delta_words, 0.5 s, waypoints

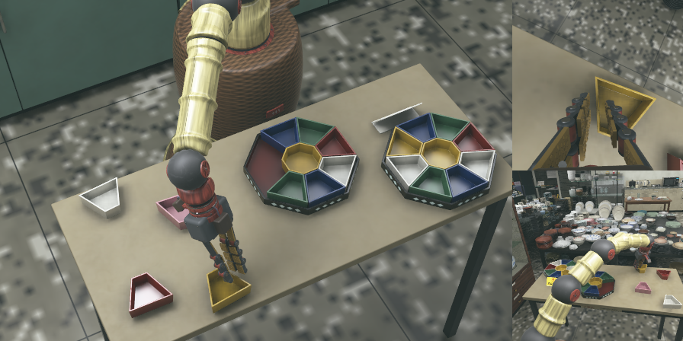R -65 1590 970, 29 92 -27, -58 -6 -81, 22. Camera 2439, -1 79 62, 100 1 0

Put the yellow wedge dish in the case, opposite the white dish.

R right 6 down 16 near 5 ccw 1
